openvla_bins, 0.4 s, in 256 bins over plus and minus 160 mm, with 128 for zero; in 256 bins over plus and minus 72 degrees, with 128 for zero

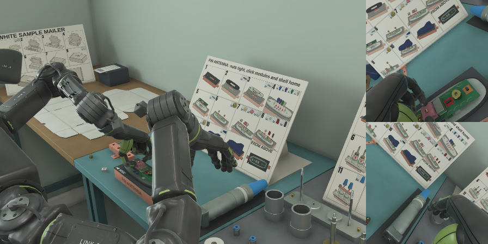R 45 119 950, 6 91 40, 68 -33 65, 96, tips 15 -12 123, 21 106 124, 4 106 125, -13 107 122, -28 104 102. L -123 121 1207, 8 93 37, -81 28 -51, 9, tips 18 -30 107, 18 -62 108, 6 -45 63, -10 -43 56, -22 -42 51. Base. Camera 641, -6 -92 -40

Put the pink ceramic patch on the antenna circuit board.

128 128 128 128 128 128 255 128 128 128 128 128 128 128 128 128 128 128 128 128 128 128 129 130 131 128 128 128 0 128 128 128 128 128 128 128 128 128 128 128 128 128 128 128 128 128 128
